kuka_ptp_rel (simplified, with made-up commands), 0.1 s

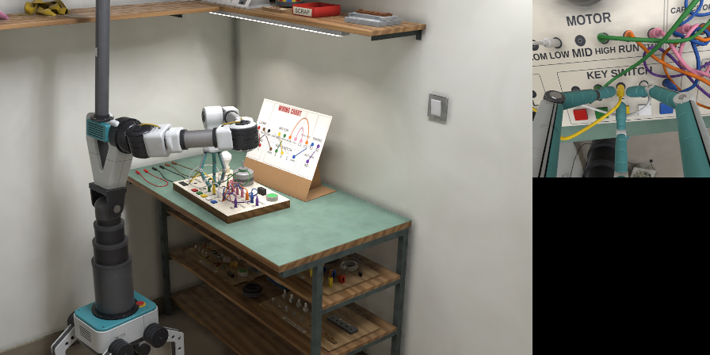R joints 109 60 -101 124 -84 87 18, 396 -194 901, 0 0 -100, -71 -70 0, 17, tips 0 -16 200, 13 7 199, -13 7 200. Torso joints 278. Base. Camera -1407 -2328 1935, 66 67 -34, 71 -70 0

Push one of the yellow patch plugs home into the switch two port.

GRIP(10.4)
SET_thumb({thumb_x 0.0, thumb_y 3.2, thumb_z 0.0})
SET_index({index_x -2.9, index_y -1.0, index_z -0.1})
SET_middle({middle_x 2.7, middle_y -1.3, middle_z -0.1})
